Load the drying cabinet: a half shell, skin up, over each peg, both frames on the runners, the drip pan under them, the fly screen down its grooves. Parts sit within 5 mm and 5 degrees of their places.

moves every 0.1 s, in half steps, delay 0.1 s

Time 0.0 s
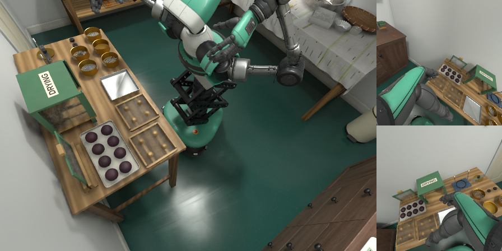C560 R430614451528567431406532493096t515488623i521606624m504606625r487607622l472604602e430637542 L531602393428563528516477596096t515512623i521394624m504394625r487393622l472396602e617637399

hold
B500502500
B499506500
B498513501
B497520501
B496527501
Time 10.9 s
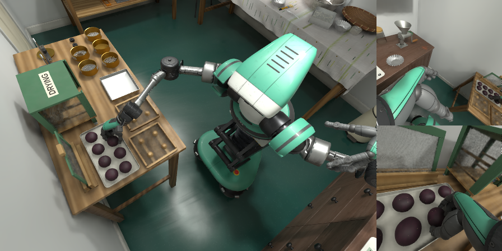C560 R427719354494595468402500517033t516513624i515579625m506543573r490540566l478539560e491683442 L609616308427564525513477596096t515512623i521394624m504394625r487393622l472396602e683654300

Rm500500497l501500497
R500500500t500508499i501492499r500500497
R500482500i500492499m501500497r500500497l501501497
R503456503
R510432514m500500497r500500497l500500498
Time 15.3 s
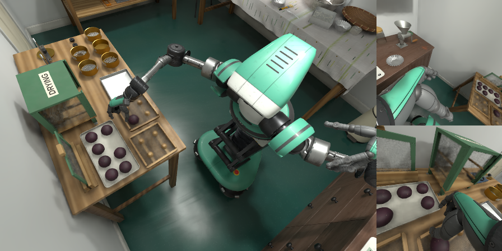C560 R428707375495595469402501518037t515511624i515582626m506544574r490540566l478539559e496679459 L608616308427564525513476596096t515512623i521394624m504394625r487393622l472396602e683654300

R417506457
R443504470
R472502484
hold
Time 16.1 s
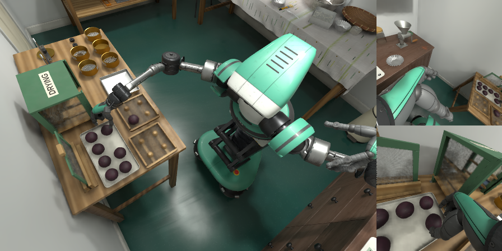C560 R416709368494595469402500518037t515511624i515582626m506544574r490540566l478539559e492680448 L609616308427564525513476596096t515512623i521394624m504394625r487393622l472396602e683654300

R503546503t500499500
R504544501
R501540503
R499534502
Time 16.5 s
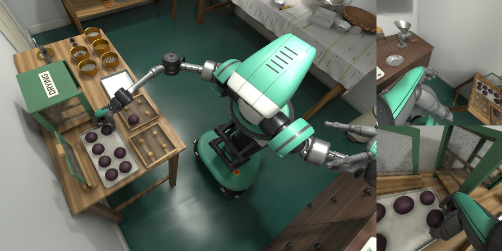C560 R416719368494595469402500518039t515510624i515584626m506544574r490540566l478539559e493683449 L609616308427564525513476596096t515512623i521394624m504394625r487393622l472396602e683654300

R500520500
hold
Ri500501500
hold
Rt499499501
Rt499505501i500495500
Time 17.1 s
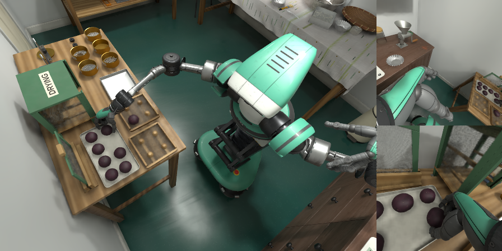C560 R416719369494595468402500518039t516510624i515584626m506544574r490540566l478539559e493684450 L609616308427564525513477596096t515512623i521394624m504394625r487393622l472396602e683654300

hold
Rt499504500
Ri500495500
Ri500495500
hold
Rt500504500i500495500
Ri500495500
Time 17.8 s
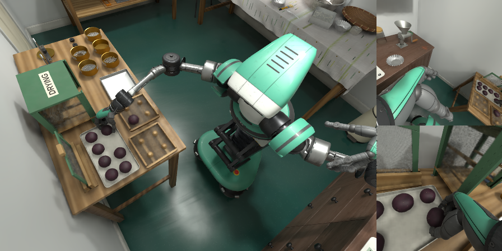C560 R416719368494595468402500518035t516511624i515577625m506544574r490540565l479539559e493684449 L609616308427564525513477596096t515512623i521394624m504394625r487393622l472396602e683654300

Rt500501500i500498500
Rt500506499i500494499m500500499r500500499l501500499
Rt500508499i501493499m500500497r500500497l501500497
hold
R500500500t499509499i500493499m500500497r500500497
R500480500m500500497r500500497l501500498
R503456505
R511432517t501508500i501492499m500500497r500500497l500501498
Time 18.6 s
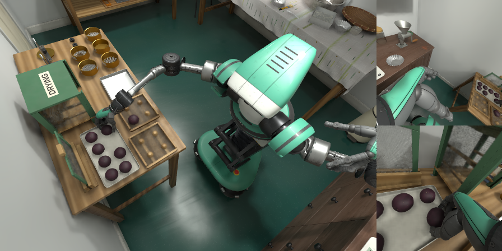C560 R416717368495595469402500518033t515512624i515577625m506544569r490540562l479539556e493682449 L608616308427564525513476596096t515512623i521394624m504394625r487393622l472396602e683654300

R524438540
R537462565m500500497r500501498l500501498
R545484585
R551494591
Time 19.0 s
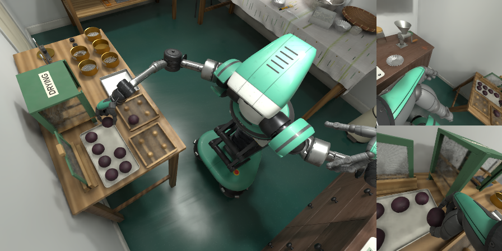C560 R421707378494595469402500518033t515512624i515577625m506544566r490541559l479540554e497680461 L609616308427564525513476596096t515512623i521394624m504394625r487393622l472396602e683654300

R552500589m500501498r500501498l500501499
R551506585
R543512574
R533518558
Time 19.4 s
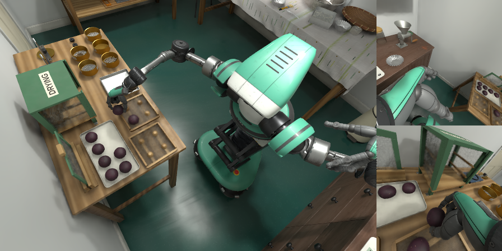C560 R432708397494595469402499518033t515512624i515577625m506545564r490542557l478541552e507680477 L609615308427564525513476596096t515512623i521394624m504394625r487393622l472396602e683654300

R521516537
R511510518
hold
hold
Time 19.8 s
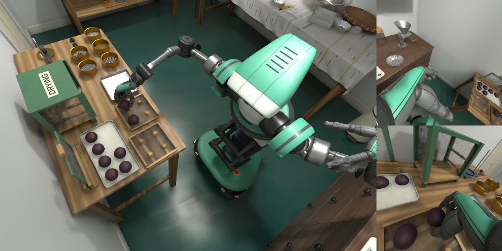C560 R435710402494595469402500518034t515512624i515577625m506545564r490542557l478541552e512679482 L609616308427564525513476596096t515512623i521394624m504394625r487393622l472396602e683654300

hold
R499516502
R499534502
R499544502
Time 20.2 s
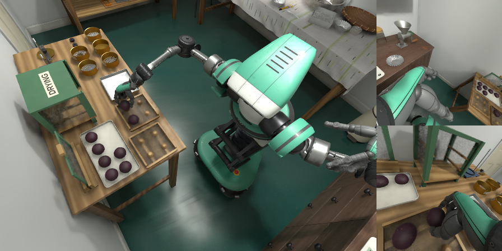C560 R435713402494595469402500518034t515512624i515577625m506545564r490542557l478541552e512680482 L609616308427564525513477596096t515512623i521394624m504394625r487393622l472396602e683654300

R499538502
R500522500
R500508500
hold
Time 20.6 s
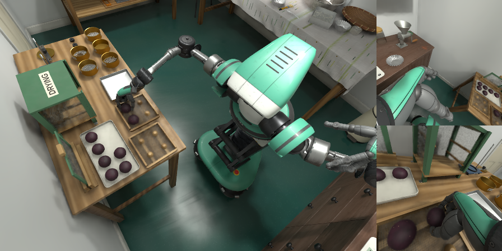C560 R435719402494595469402500518034t515512624i515577625m506545564r490542557l478541552e512680483 L609615308427564525513477596096t515512623i521394624m504394625r487393622l472396602e683654300

hold
Rt500504500i500496500
Rt501500500i500499500
Rt500499500i500501500
Rt500498500i500502500
Rt499498500i500502500
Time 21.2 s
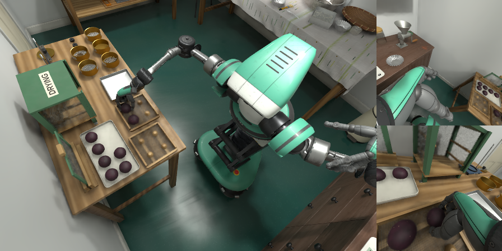C560 R435719402494595469402500518036t516511624i515578625m506545564r490542557l478541552e512680483 L609616308427564525513477596096t515512623i521394624m504394625r487393622l472396602e683654300

Rt500498500i500502500
Rt500499500i500503500m500499503r500500502l500500502
Rt500501500i500503500m500499505r500498503l500500503
R502488501t500502500m500500506r500499506l500500503
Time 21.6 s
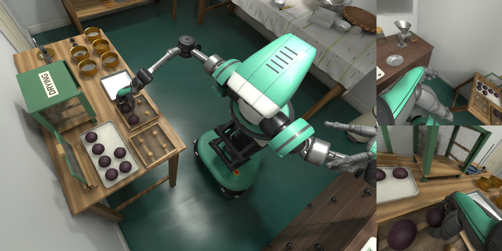C560 R435719402494595469402500518038t515509624i515581625m506544567r490541559l478541554e512680483 L609616308427564525513477596096t515512623i521394624m504394625r487393622l472396602e683654300

R502468501m500500506l501498504
R497448495m500500505r500500504
R493436483l500499503
R484448461m500500502r500500502l500500502
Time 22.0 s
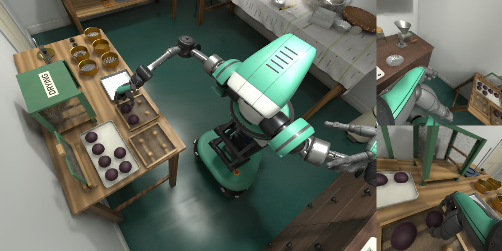C560 R434708400494595469402500518037t515511624i515582625m506544573r490540564l479539558e511680481 L609615308427564525513477596096t515512623i521394624m504394625r487393622l472396602e683654300

R471472431e448498440
R463494409e443498426
R460502400
R460504400
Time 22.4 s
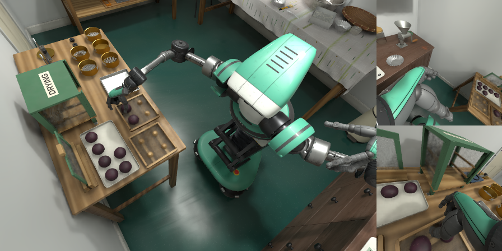C560 R427707382495595469402501518037t515511624i515582625m506544574r490540566l479540559e500679467 L609616308427564525513477596096t515512623i521394624m504394625r487393622l472396602e683654300

R459504402
R459502402
R459504402
R459504402
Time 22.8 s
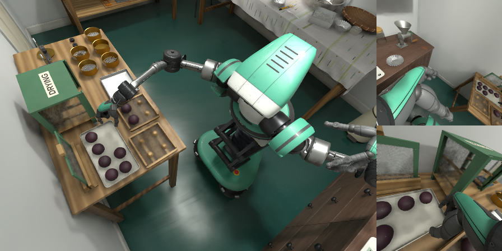C560 R420707365495595469402501518037t515511624i515582625m506544574r490540566l479540559e492680447 L609616308427564525513477596096t515512623i521394624m504394625r487393622l472396602e683654300

R461504402
R462502407
R466502414
R474502439
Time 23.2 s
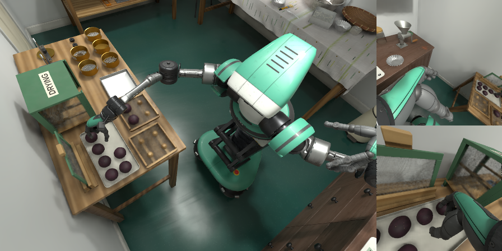C560 R412708344495595469402501518037t515511624i515582625m506544574r490540566l479540559e490678425 L609616308427564525513477596096t515512623i521394624m504394625r487393622l472396602e683654300

R488502468
hold
hold
hold
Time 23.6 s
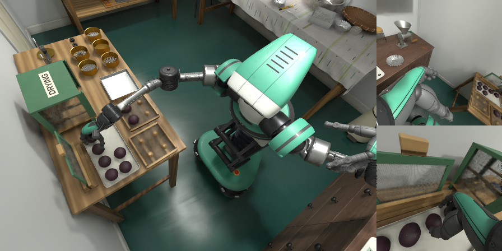C560 R411708342494595469402500518037t515511624i515582625m506544574r490540566l479540559e491678420 L609615308427564525513477596096t515512623i521394624m504394625r487393622l472396602e683654300

hold
hold
R501516503t500498500i500502500
R501534503
R502546501
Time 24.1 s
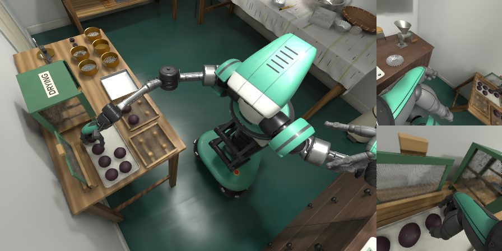C560 R412710342494595469402500518038t515510625i515583625m506544574r490540566l479540559e491679421 L609616308427564525513476596096t515512623i521394624m504394625r487393622l472396602e683654300

R502544501
R502540501
R501534503
R500520500
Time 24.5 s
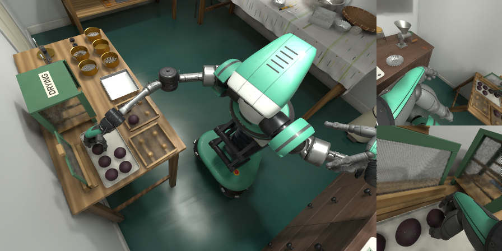C560 R412719343494595469402500518040t515509624i515584625m506544574r490540566l479540559e491683422 L609616308427564525513476596096t515512623i521394624m504394625r487393622l472396602e683654300

hold
hold
Rt499500500
hold
Rt499505500i500495500
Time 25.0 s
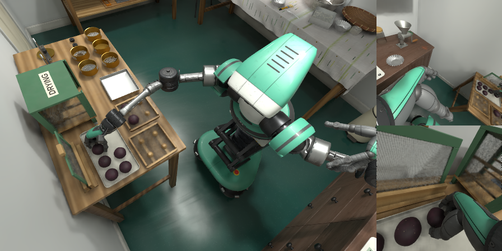C560 R412719343494595468402500518040t516509624i515584625m506544574r490540566l479540559e491683422 L609616308427564525513477596096t515512623i521394624m504394625r487393622l472396602e683654300

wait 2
Ri500495500
Ri500495500
Rt499500500
Ri500495500
Rt500499500i500495500
Ri500495500
Ri500495500
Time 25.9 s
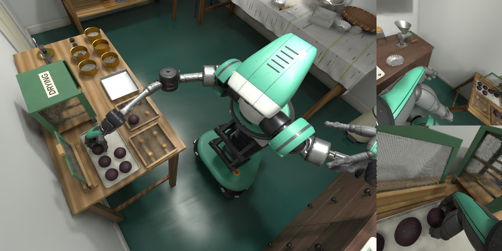C560 R412719343494595468402499518036t516509624i515577626m506544574r490540566l479540559e491683422 L609616308427564525513477596096t515512623i521394624m504394625r487393622l472396602e683654300

Ri500495500
Ri499495500
Ri499494500
hold
Ri500493499
Ri500492499
Rt500504500i501495499
Rt500509500i501492499m500500498r500500498l500500499
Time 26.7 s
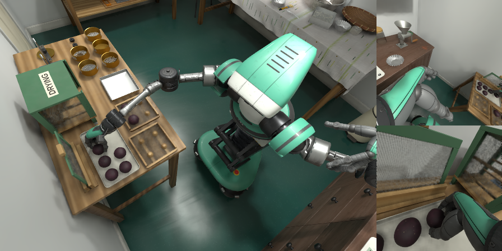C560 R412719343493595468402499518035t516509624i515574626m506544574r490540566l479540559e491683422 L609616308427564525513477596096t515512623i521394624m504394625r487393622l472396602e683654300

R503500499i501491499m500500497r500500497l500500497
R501478498t499509500m500500497
R506454506m500500497r500500497
R519430519m500500497r500500497l501501498
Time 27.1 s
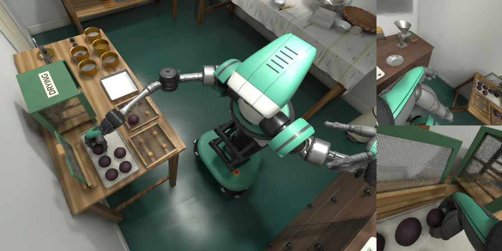C560 R412714343494595469402500518034t515510625i515574626m506544570r490540562l478540556e491681422 L608616308427564525513476596096t515512623i521394624m504394625r487393622l472396602e683654300

R539438541
R558464560t501508499m500500497r500500497l501501498
R572490575
R577500579m500500497r499501498l500500498
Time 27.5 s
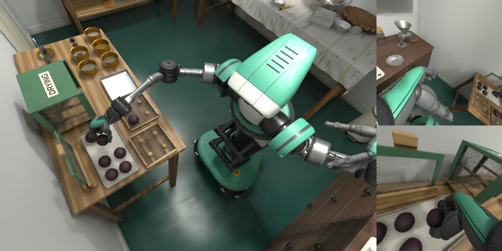C560 R424707355493595469402499518034t515510624i515573626m506544567r491540559l479541554e491679438 L609616308427564525513476596096t515512623i521394624m504394625r487393622l472396602e683654300

R579498579
R579498579
R579498579
R579500579m500501499r500501499l500501499
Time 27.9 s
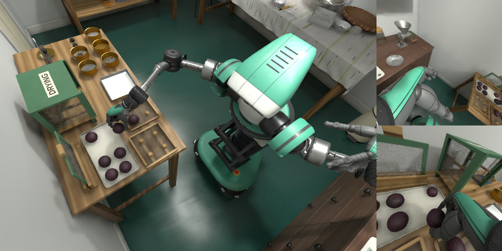C560 R439707371493595468402499518034t515510624i515573626m506544565r490541558l479541553e496680458 L609615308427564525513476596096t515512623i521394624m504394625r487393622l472396602e683654300

R579500579
R579502579
R574506574
R571512571
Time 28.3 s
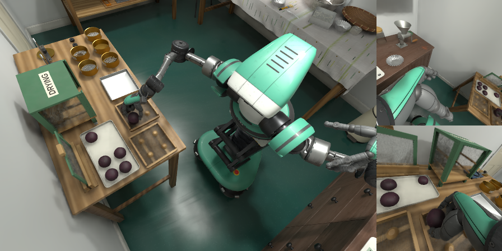C560 R454707386493595468402499518035t515510624i515573626m506545564r490542557l478542552e506679476 L609615308427564525513476596096t515512623i521394624m504394625r487393622l472396602e683654300

R562516561
R552516553
R535512535
R518506517
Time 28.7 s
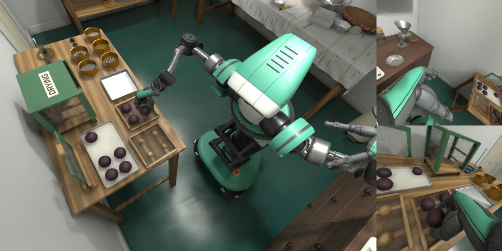C560 R463710396494595469402500518035t515510624i515573626m506545564r490542557l478542552e517678487 L609615308427564525513477596096t515512623i521394624m504394625r487393622l472396602e683654300

hold
hold
hold
hold
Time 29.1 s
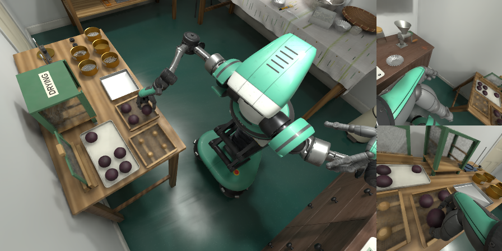C560 R463710396494595469402500518035t515510624i515573626m506545564r490542557l478542552e517678487 L609616308427564525513477596096t515512623i521394624m504394625r487393622l472396602e683654300

hold
R499498502
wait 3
R497516503
R494534504
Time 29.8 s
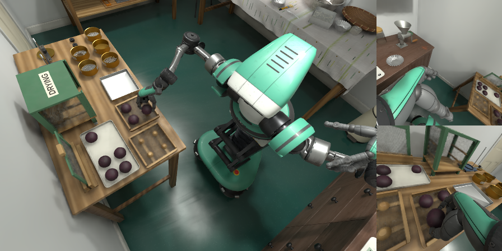C560 R462712396494595469402500518035t515510624i515573626m506545564r490542557l478542552e518678487 L609616308427564525513476596096t515512623i521394624m504394625r487393622l472396602e683654300

R495544503
R497540501
R500524500
R502510501
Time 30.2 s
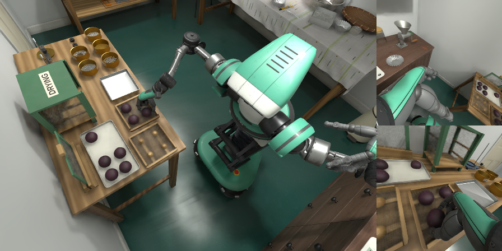C560 R462718396495595469402500518035t515510624i515573626m506545564r490542557l478542552e519678488 L609616308427564525513476596096t515512623i521394624m504394625r487393622l472396602e683654300

hold
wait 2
Rt501504500i500496499
Rt499500500i500499500
Rt500499500i500501500
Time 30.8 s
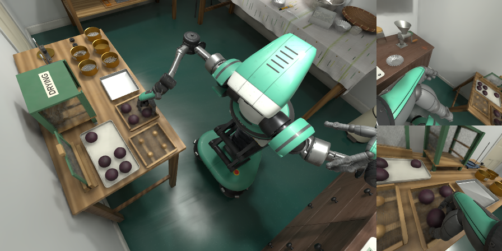C560 R462719396494595469402500518036t516509624i515574626m506545564r490542557l478542552e519678488 L609616308427564525513476596096t515512623i521394624m504394625r487393622l472396602e683654300

Rt500498500i501502500
Rt500498500i500502500
Rt500497500i500503500
Rt500498500i500506500m500499502r500500502l500500502
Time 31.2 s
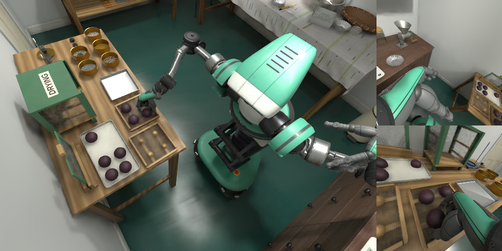C560 R462718396494595469402500518039t515507624i515576626m506545564r490542557l478542552e519678488 L609616308427564525513477596096t515512623i521394624m504394625r487393622l472396602e683654300

Rt500501500i500507500m500499505r500498503l500498504
Rt500504500i500505499m500499507r500499506l500499503
Rt500505500m500500506l501498504
R500486500m500500505r500500504
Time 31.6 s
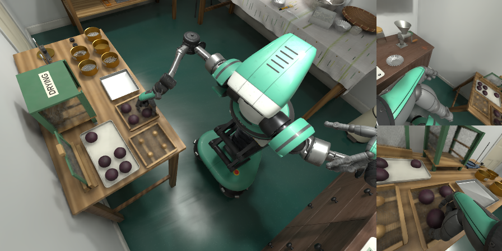C560 R462718396494595469402500518040t515509624i515583625m506544571r490540563l478540556e519678488 L609616308427564525513476596096t515512623i521394624m504394625r487393622l472396602e683654300

R500464500l501499503
R491444495i500499500r500500502
R475438485t500501500
R450450468r500500501l500500501
